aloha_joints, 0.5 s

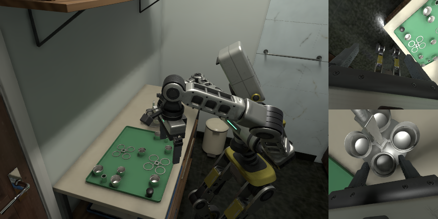R joints 99 98 -108 124 -119 88 104, 315 -488 60, 11 -39 -92, -96 -26 0, 70. L joints 142 14 -134 51 -36 105 -156, 495 176 402, 0 0 -100, 0 -100 0, 110. Torso joints 384. Base. Camera 706 674 869, -30 -80 -52, -94 33 5
[2.482, 0.241, -2.330, 0.894, -0.636, 1.832, -2.715, 1.00, 1.726, 1.708, -1.885, 2.169, -2.085, 1.539, 1.808, 0.64, 0.384, 0.000, 0.000, 0.000]

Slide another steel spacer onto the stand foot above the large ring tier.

[2.481, 0.240, -2.330, 0.893, -0.636, 1.832, -2.716, 1.00, 1.743, 1.643, -1.815, 2.331, -2.014, 1.702, 1.978, 0.51, 0.384, 0.000, 0.000, 0.000]
